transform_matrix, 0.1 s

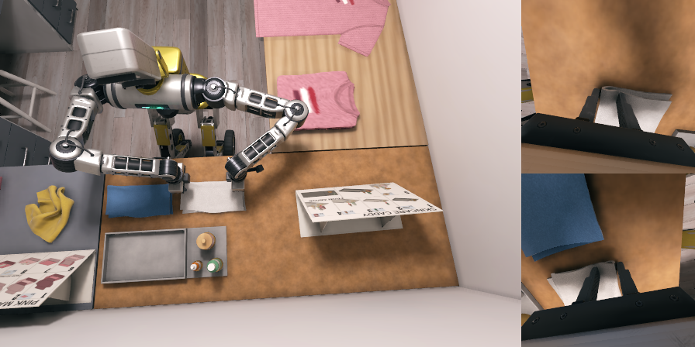R 346 76 17, 4 1 -100, -100 -4 -4, 32. L 335 307 17, 5 0 -100, 100 4 5, 32. Base. Camera 577 383 1123, -25 1 -97, -2 100 1
right matrix: 0.040 -0.998 0.038 0.346 -0.999 -0.040 0.009 0.076 -0.007 -0.038 -0.999 0.017; gripper: 0.032
left matrix: -0.042 0.998 0.047 0.335 0.999 0.042 0.001 0.307 -0.001 0.047 -0.999 0.017; gripper: 0.032
base: 0.000 0.000 0.000

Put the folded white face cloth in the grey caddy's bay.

right matrix: 0.041 -0.999 0.032 0.350 -0.999 -0.041 0.006 0.076 -0.005 -0.032 -0.999 0.014; gripper: 0.021
left matrix: -0.041 0.998 0.039 0.339 0.999 0.041 0.000 0.307 -0.002 0.039 -0.999 0.014; gripper: 0.021
